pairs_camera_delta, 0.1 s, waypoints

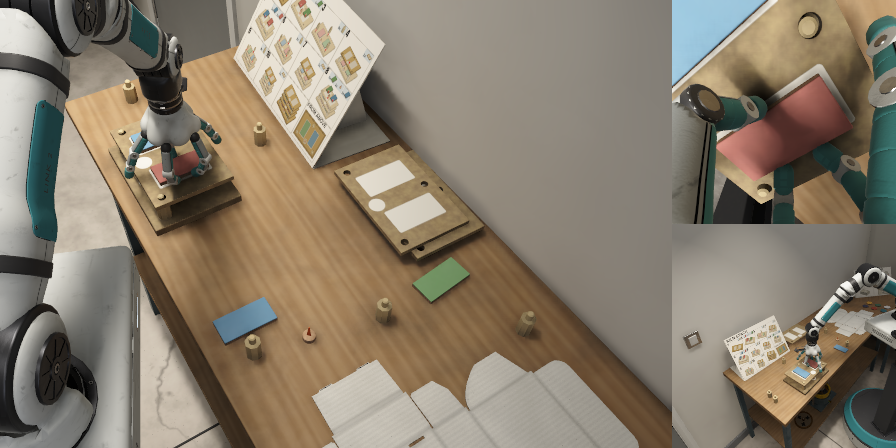R -299 -113 1245, -3 64 77, 53 66 -53, 52, tips 0 -35 146, 92 -30 144, 19 27 146, -20 27 146, -89 -29 145. Base. Camera 984, 4 -64 -77

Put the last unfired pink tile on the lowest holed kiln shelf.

position x=+0 y=+1 z=+2 rotation rx=-0.2 ry=-0.2 rz=+0.6 grip=+5 thumb thumb_x=+0 thumb_y=-3 thumb_z=+0 index index_x=+0 index_y=+0 index_z=+0 middle middle_x=+2 middle_y=+3 middle_z=+0 ring ring_x=-2 ring_y=+3 ring_z=+0 little little_x=+0 little_y=+0 little_z=+0 | base forward=+0 left=+0 turn_left=+0.0
